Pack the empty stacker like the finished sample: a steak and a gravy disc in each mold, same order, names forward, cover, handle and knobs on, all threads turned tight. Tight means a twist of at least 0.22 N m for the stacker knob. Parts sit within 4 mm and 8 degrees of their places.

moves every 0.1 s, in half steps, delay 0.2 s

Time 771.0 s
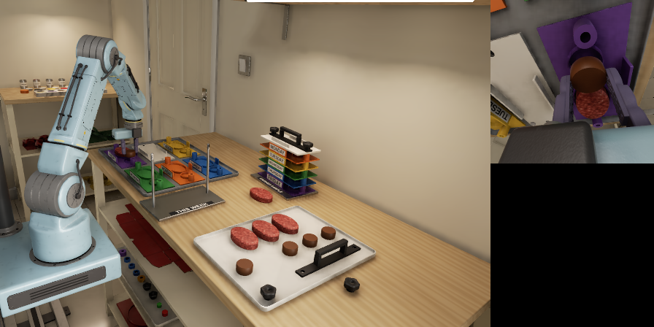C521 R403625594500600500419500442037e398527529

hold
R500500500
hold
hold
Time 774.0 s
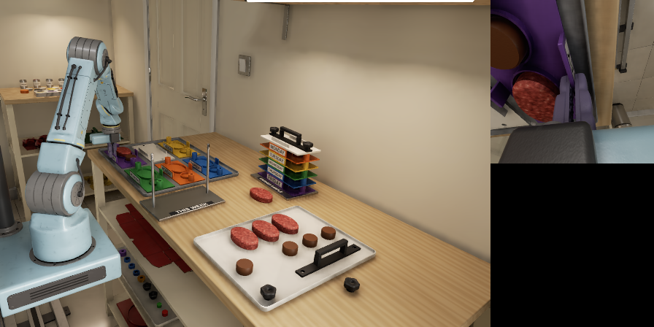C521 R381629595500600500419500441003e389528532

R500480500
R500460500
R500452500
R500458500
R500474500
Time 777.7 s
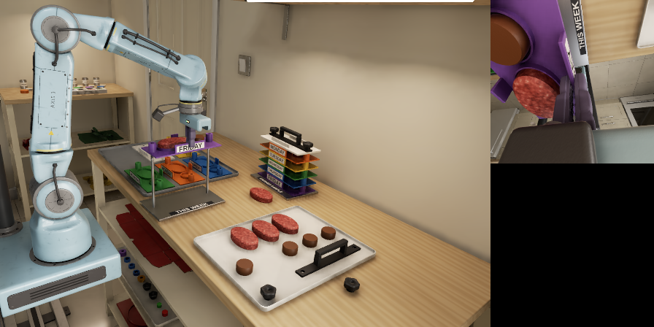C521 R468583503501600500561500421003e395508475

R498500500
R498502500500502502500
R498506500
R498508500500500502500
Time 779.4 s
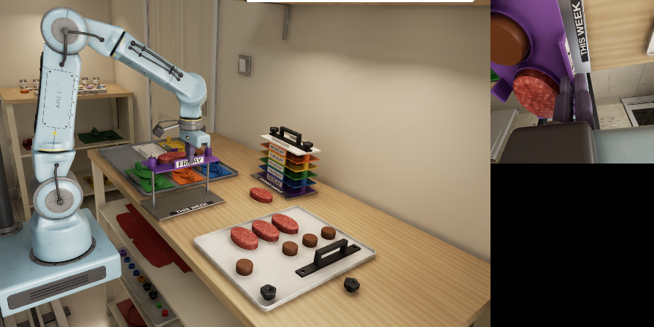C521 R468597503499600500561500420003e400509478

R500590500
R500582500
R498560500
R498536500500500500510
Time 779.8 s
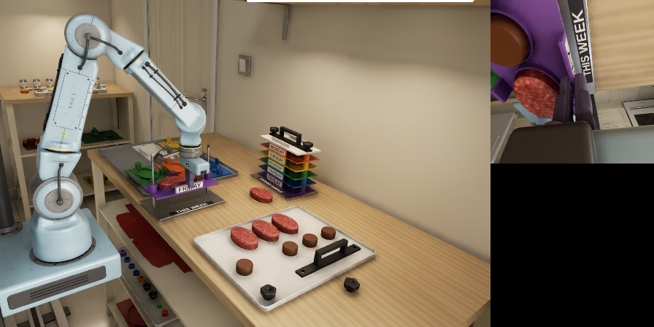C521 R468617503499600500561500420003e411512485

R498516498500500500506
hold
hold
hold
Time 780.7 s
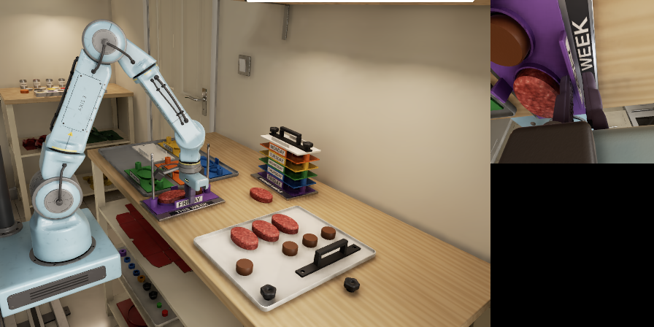C521 R468627503499600500561500420012e417514488

R515424505500486500500
R531424511500472500540
R544420518500464500540
R550416519500458500540
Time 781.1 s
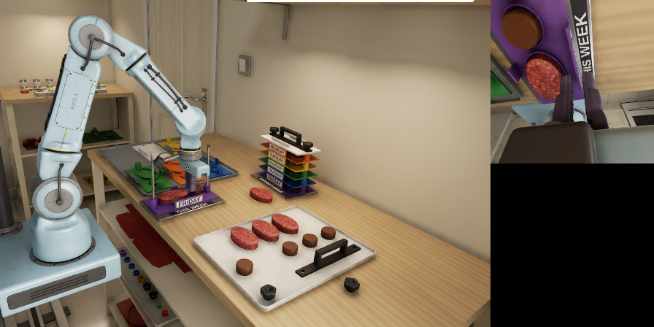C521 R469615504500600500564500423012e410512484

R557436522502450500538
R563460524502444500500
R571484525500438500500
R569504525500436500500
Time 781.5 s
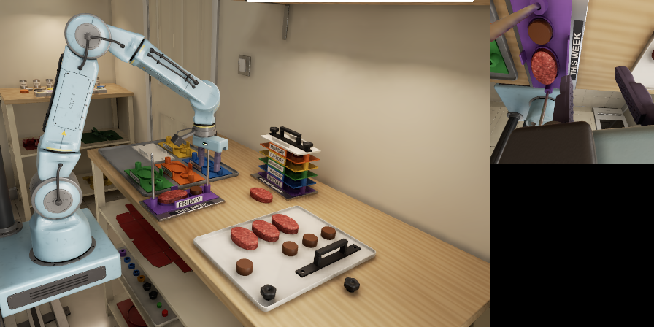C521 R479599508500600500584500447054e411512484

R571522527502434500500
R571536527502434500500
R571556527500436500500
R569572525500440500500
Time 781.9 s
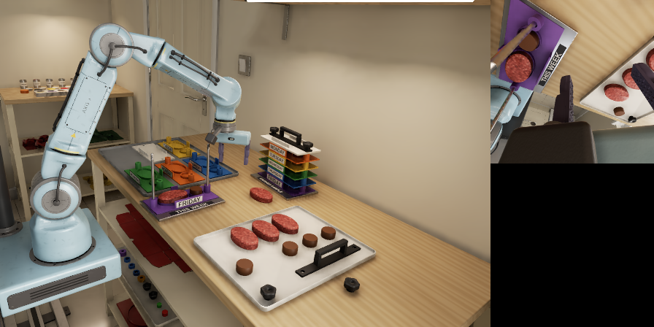C521 R494598514500600500600500491065e423517488

R565578526502442500500
R565578524502442500500
R554566521502452500500
R542552516502462498500
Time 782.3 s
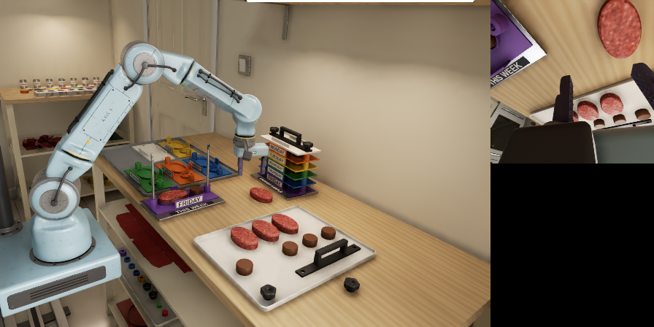C521 R509612520499600500593501537065e441527492

R521528508500480498500
hold
hold
hold
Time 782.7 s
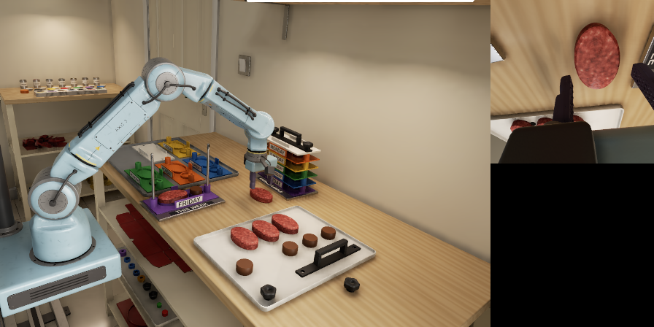C521 R518623523500600500579500561065e452536494

R504520498502498500500
R508536497
R508540497
R502528502
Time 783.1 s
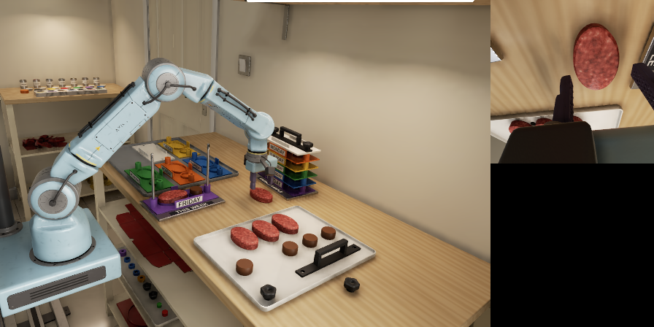C521 R518624523500600500579500562065e452536494

R500514500
R500506500
hold
R500500500500500500487
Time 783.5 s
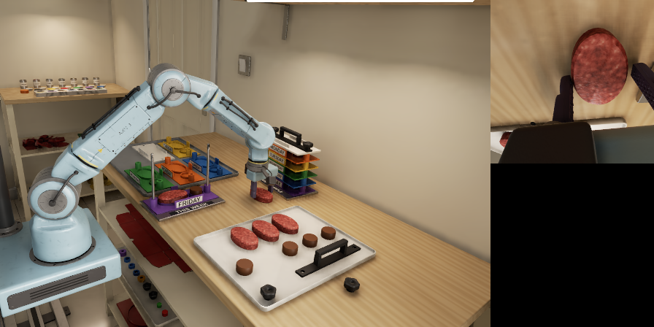C521 R519631523500600500578500562065e455539494

hold
hold
hold
hold
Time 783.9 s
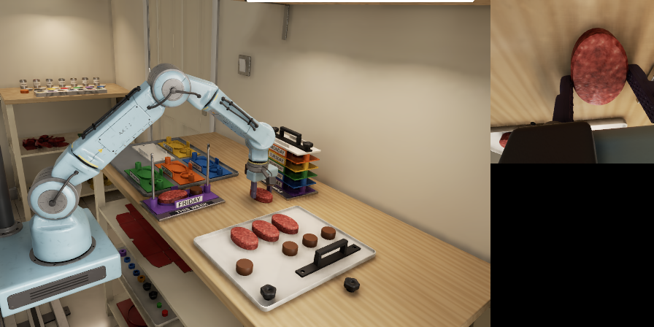C521 R519631523500600500578500562057e455539494

hold
R500498500500500500490
hold
hold
hold
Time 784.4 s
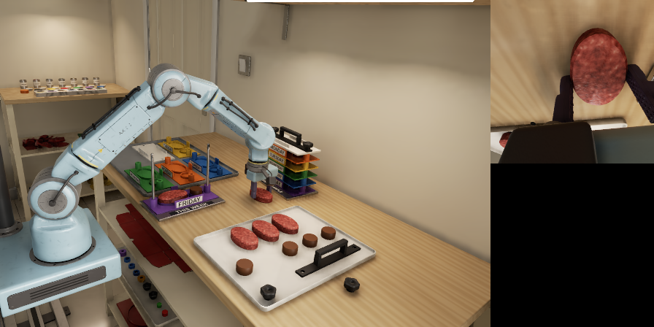C521 R519631523500600500578500562057e455539494

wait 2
R500480500
R500460500
R500454500
R500462500
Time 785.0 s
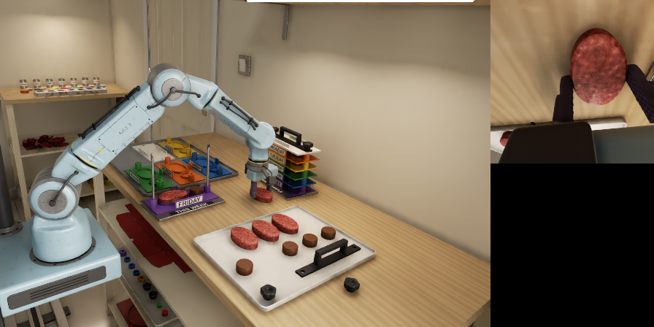C521 R519629523500600500578500562057e454539494

R500476500
hold
hold
R479494530
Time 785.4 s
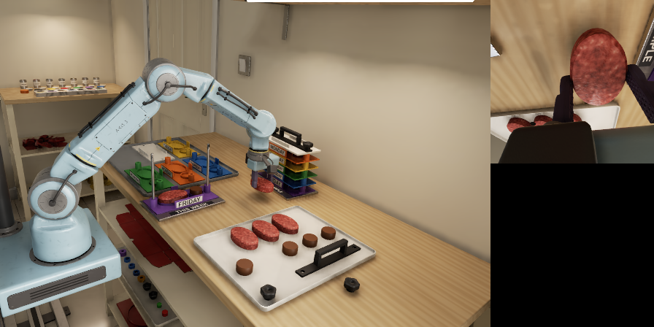C521 R519621523500600500578500562057e452536493

R456486559
R440482578
R436482581498502500500
R436484585e460486544
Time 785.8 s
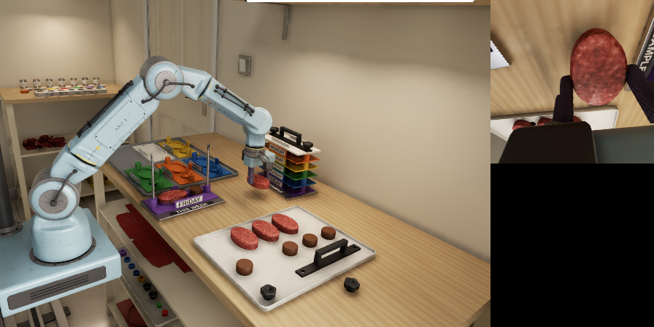C521 R515620529500600500578500562057e449534495

R434484587500502500500
R434488585
R432492585500502500500
R434496585
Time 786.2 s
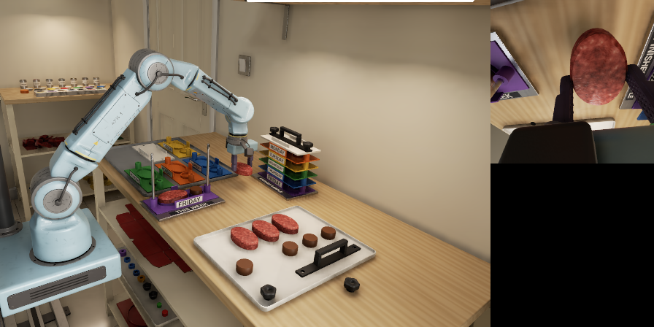C521 R500616547500600500579500561057e441531504

R432498587500502500500
R434498585
R436500583
R436508583500502500500
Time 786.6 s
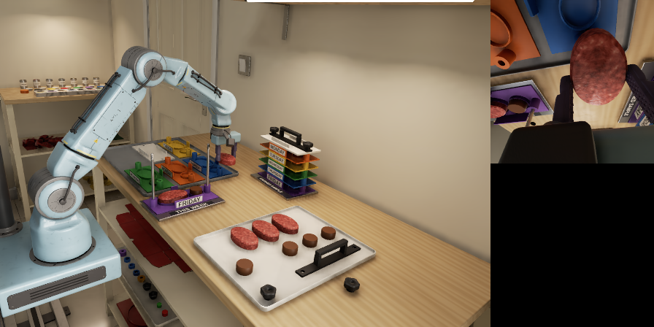C521 R486615565500600500580500560057e434531513

R438520583
R447526570
R461526550
R479516526
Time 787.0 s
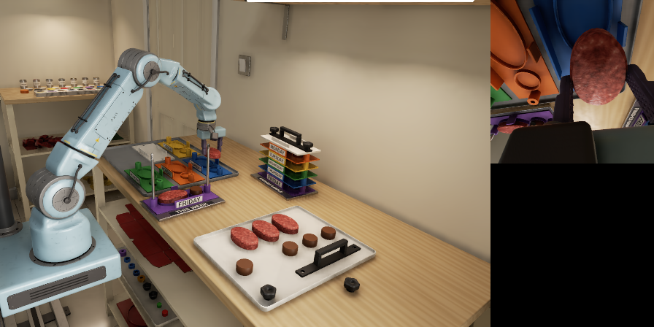C521 R472617583500600500581500559057e429534522

R493506509
hold
hold
R498520498
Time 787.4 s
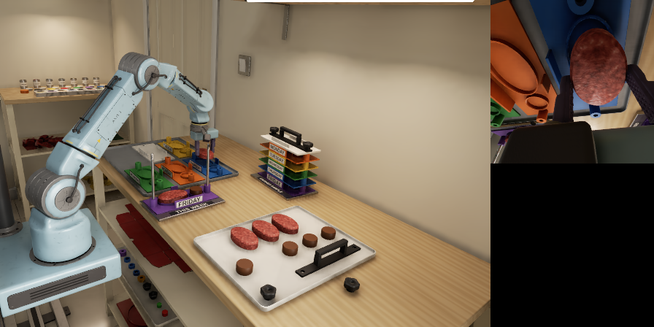C521 R466621590500600500581500559057e428536527

R496538498
R496538498
R498524500500500500510
R500514500500500500506
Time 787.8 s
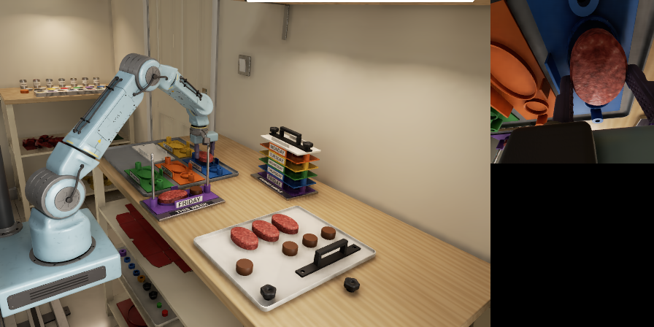C521 R466625590500600500581500559057e429538528

hold
hold
hold
hold
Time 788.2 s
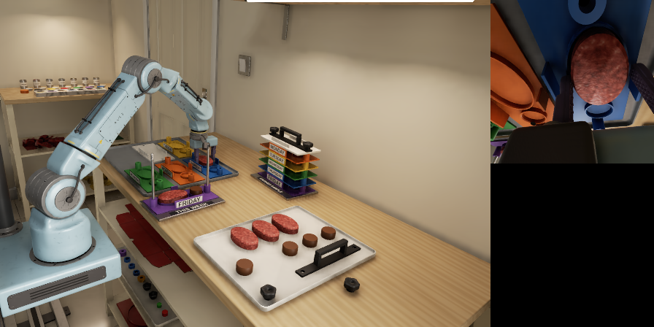C521 R465629590500600500581500559063e429539529

R498464498
R499428494500502500500
R515422472502510500500
R535438448500518500487
R546442433500524500500
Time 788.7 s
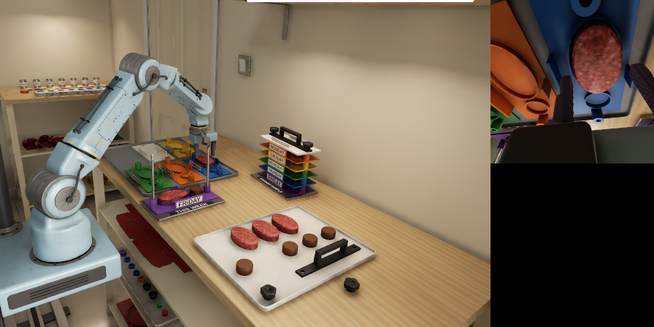C521 R465621589500600500581500559063e428536527

R547438429500526500500
R551440425500526500500
R555444422498526500500
R554454418498528500500e498482464
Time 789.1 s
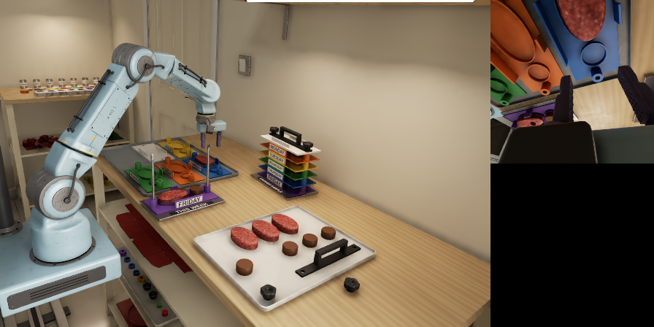C521 R474607576500600500590500544050e427529516

R560466414500532500500e503486466
R561484409500534500500
R563496409500532500500
R561508409500532500500
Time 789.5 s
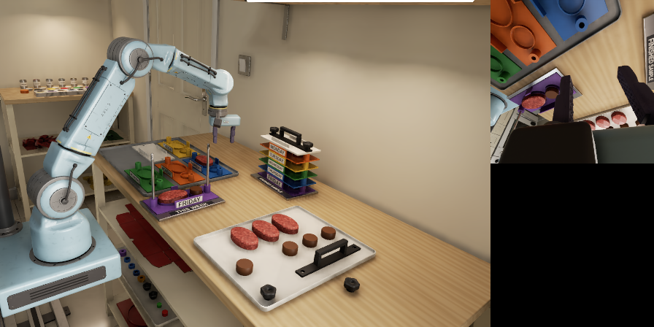C521 R486597559500600500597500524050e427524508

R561514409498532500500
R561522409498532500500
R559526412500532500500
R559528410500532500500
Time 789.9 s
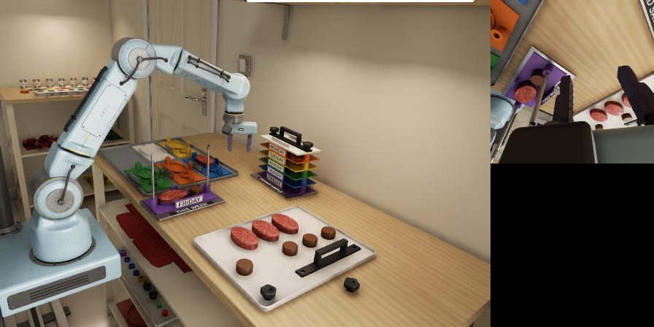C521 R500598539500600500600500500050e432524501

R559528412500532500500
R558530414500530500500
R559530412500530500500
R560530414500532498500
